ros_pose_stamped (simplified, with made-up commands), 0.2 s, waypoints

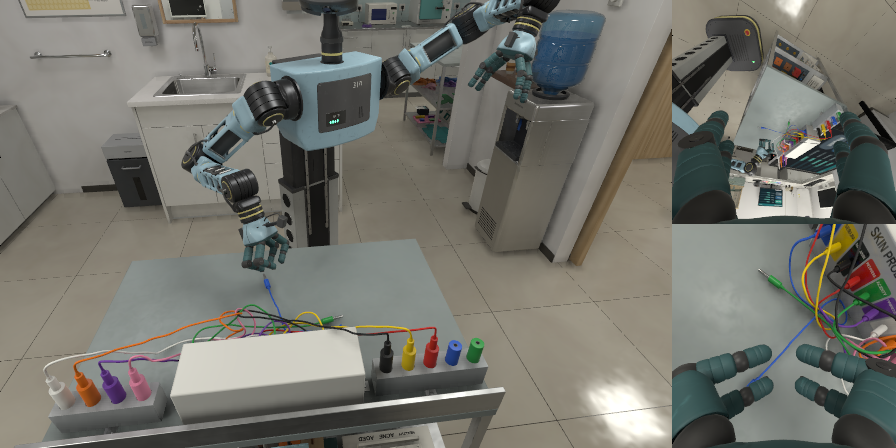R 341 -396 113, 49 4 -87, 46 -86 23, 20, tips 19 -18 109, 19 18 109, -19 18 109, -19 -18 109. L 452 227 466, -1 -41 -91, 100 -3 0, 112, tips 19 66 131, 19 -66 131, -19 -66 131, -19 66 131. Base. Camera 991 -684 734, -66 49 -57, 60 80 -1
right_pose: {position: {x: 0.3415, y: -0.3964, z: 0.1135}, orientation: {x: 0.931, y: 0.259, z: 0.251, w: 0.051}}
right_gripper: {position: 0.0201}
right_thumb: {thumb_x: 0.0186, thumb_y: -0.0180, thumb_z: 0.1090}
right_index: {index_x: 0.0186, index_y: 0.0183, index_z: 0.1091}
right_middle: {middle_x: -0.0186, middle_y: 0.0183, middle_z: 0.1095}
right_ring: {ring_x: -0.0186, ring_y: -0.0183, ring_z: 0.1095}
left_pose: {position: {x: 0.4521, y: 0.2270, z: 0.4659}, orientation: {x: 0.702, y: 0.682, z: -0.149, w: 0.144}}
left_gripper: {position: 0.1117}
left_thumb: {thumb_x: 0.0186, thumb_y: 0.0661, thumb_z: 0.1310}
left_index: {index_x: 0.0186, index_y: -0.0661, index_z: 0.1310}
left_middle: {middle_x: -0.0186, middle_y: -0.0661, middle_z: 0.1310}
left_ring: {ring_x: -0.0186, ring_y: 0.0661, ring_z: 0.1310}
base: {forward: 0.0000, left: 0.0000, turn_left: 0.000}

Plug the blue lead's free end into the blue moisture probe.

right_pose: {position: {x: 0.3050, y: -0.3950, z: 0.0987}, orientation: {x: 0.984, y: 0.091, z: 0.156, w: 0.003}}
right_gripper: {position: 0.0200}
right_thumb: {thumb_x: 0.0186, thumb_y: -0.0186, thumb_z: 0.1092}
right_index: {index_x: 0.0186, index_y: 0.0191, index_z: 0.1093}
right_middle: {middle_x: -0.0186, middle_y: 0.0182, middle_z: 0.1095}
right_ring: {ring_x: -0.0186, ring_y: -0.0183, ring_z: 0.1096}
left_pose: {position: {x: 0.4521, y: 0.2271, z: 0.4660}, orientation: {x: 0.702, y: 0.682, z: -0.149, w: 0.144}}
